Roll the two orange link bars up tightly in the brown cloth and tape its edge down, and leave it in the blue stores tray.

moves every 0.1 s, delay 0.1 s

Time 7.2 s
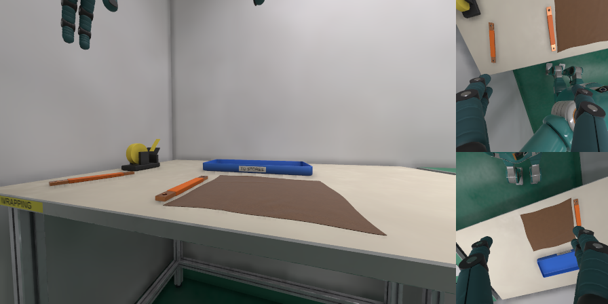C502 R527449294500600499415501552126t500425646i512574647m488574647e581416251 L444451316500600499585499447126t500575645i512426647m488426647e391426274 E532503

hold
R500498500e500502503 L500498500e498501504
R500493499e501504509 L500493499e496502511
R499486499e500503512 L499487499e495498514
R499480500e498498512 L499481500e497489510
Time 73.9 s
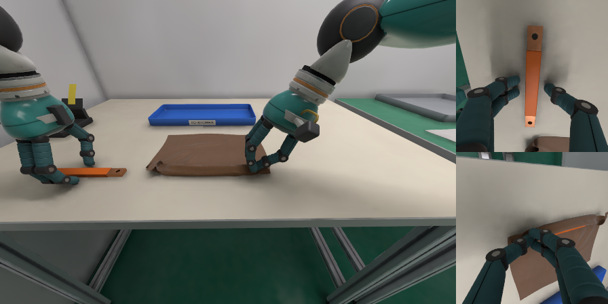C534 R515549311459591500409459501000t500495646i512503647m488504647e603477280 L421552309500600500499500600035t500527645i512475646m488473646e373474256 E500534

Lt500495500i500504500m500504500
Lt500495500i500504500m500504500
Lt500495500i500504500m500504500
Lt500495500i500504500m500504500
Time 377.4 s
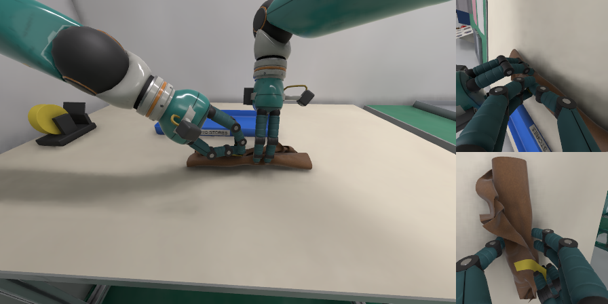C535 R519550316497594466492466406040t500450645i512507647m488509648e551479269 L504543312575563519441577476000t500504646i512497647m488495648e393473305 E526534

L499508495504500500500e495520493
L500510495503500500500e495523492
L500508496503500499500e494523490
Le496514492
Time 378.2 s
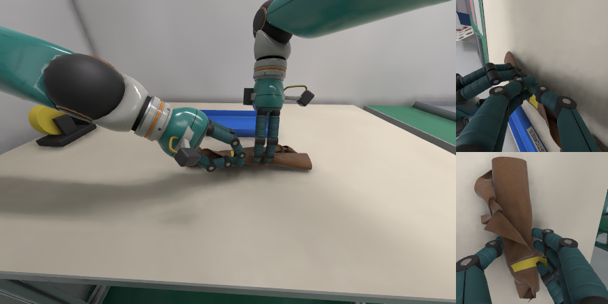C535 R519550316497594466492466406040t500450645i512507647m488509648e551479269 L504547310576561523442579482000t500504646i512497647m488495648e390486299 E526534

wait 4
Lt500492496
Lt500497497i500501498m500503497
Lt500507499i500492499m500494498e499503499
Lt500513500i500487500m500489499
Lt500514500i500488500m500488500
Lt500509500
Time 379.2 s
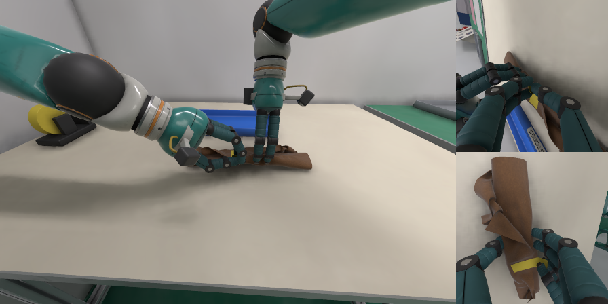C535 R519550316498594466492466406040t500450645i512507647m488509647e551479269 L504547310576561523442579482001t500509645i512492646m488491646e390486299 E526534

Li500496500m500496500
Lm500499500
hold
hold
Le499504497
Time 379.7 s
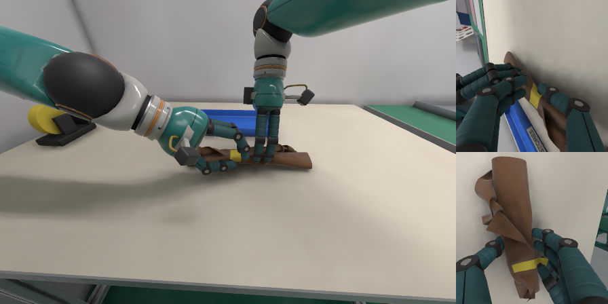C535 R519549316498594466492466406040t500450645i512507647m488509648e551479269 L504547310576561523442579482017t500518645i512484646m488483647e390486299 E526534

hold
L499500499499500500500e498505496
L499500497498500501500e498504497
L499500495496500501500e498501498
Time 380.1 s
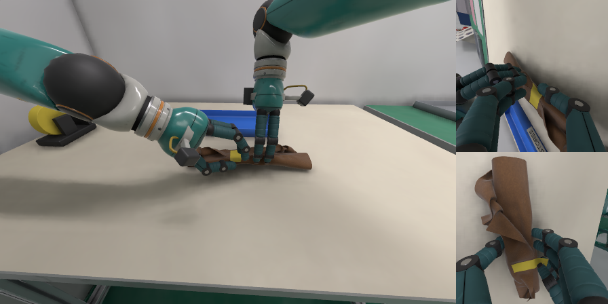C535 R519550316498594466492466406040t500450645i512507647m488509648e551479269 L504547309576561523442579481017t500518645i512484646m488483647e389488298 E526534

L499499494494500500500e498498499
L498499493493499500500e499497500
L497494492492499501500e497493501
L497490493492500501500t500499500
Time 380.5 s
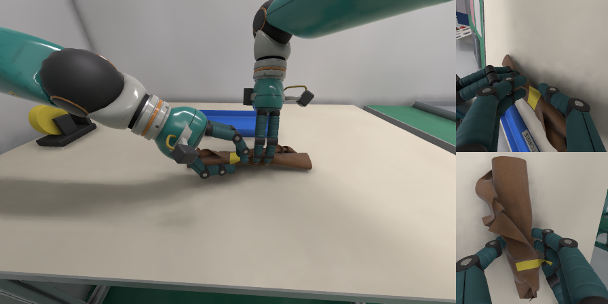C535 R519550316498594466492466406040t500450645i512507647m488509648e551480269 L503547307575564518441577474017t500518645i512484646m488483647e388487298 E526534

L499493496495501500500
hold
L500500500
hold
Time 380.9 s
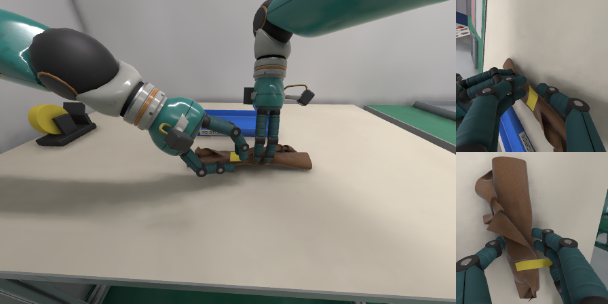C535 R519549316498594466492466406040t500450645i512507647m488509648e551479269 L503544305575565513441575469016t500517645i512484646m488483647e388484298 E526534

Lt500501500
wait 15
R500497500 L501493499t500496500i500505500m500505500
R500495500 L501486499
R500493500 L501482499501500500500t500496500m500505500
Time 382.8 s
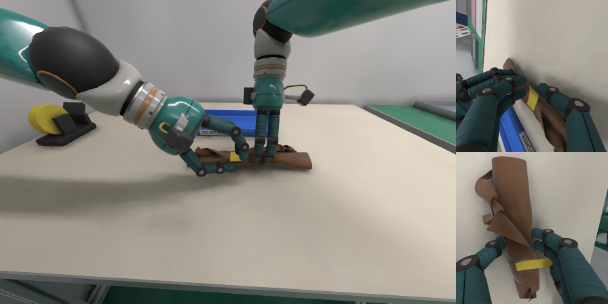C535 R519549316498594466492466406040t500450645i512507647m488509648e551479269 L503543305575565513441575469016t500517645i512484646m488484647e388484298 E526534

R500493500 L501483499t500496500i500505500m500505500
R499495500t500515497i500490497m500489497 L502485501501500500500t500496500i500505500m500505500
R500496500t500510498i500495500m500493499 L501487504501500500500t500496500i500505500m500505500
R500496500t500496503i500512508m500511507 L500491508502500500500t500496500i500505500m500505500
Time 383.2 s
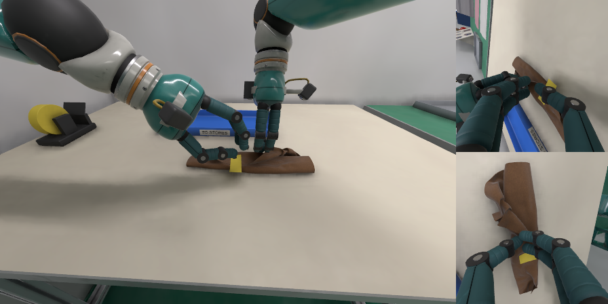C535 R519546316498594467492466406000t500478642i512488639m488490639e552478270 L504536305575565514441575470005t500512645i512490647m488490647e388479299 E526534

Rt500498503m500512507 L500495506t500496500i500504500m500504500
Rt500500503 Lt500496500
Lt500498499i500502499m500502499
R500500500t500504501i500504501m500504501 Lt500496498i500504498m500505498
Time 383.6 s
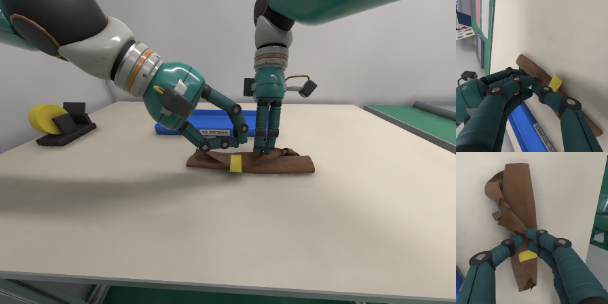C535 R519545316497594466492466406004t500477645i512498646m488499646e553477270 L504534307575565515441575472000t500507645i512495647m488495647e388477300 E526534

R501499501501502499500t500504500i500517500m500517500 Lt500495498i500506498m500506498
R503497503503508496500t500495500i500519500m500519500 Li500504498m500505498
R506494505505513493500i500521500m500521500 Lt500499500i500501500m500502500
R506494506505515492500i500514500m500514500 Li500501500
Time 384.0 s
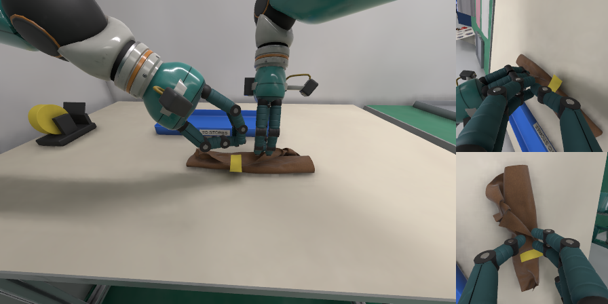C535 R520545317498595468487468406013t500480646i512511646m488511646e554477270 L504534307575564515441575472000t500506645i512497646m488497646e388477300 E526534

R506494506505516492500 Lt500498499
R506494506506516492500
R507493505506516492500 Lt500498499m500501499
R507494506506516492500
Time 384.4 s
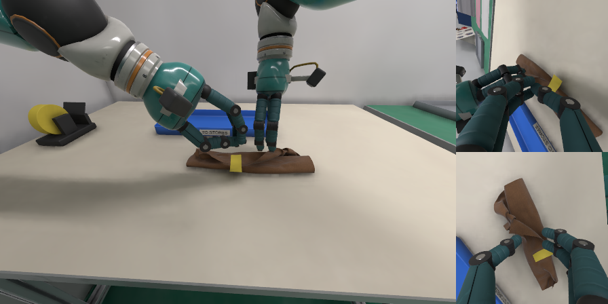C535 R523542320504597477459481411033t500474646i512524646m488525646e558473270 L504534307575564515441575472000t500506645i512497646m488497647e388477300 E526534

R506494506505516492500
R505495506505516492500 Li500502499m500502499
R505497506505516492500
R504499505505516494500
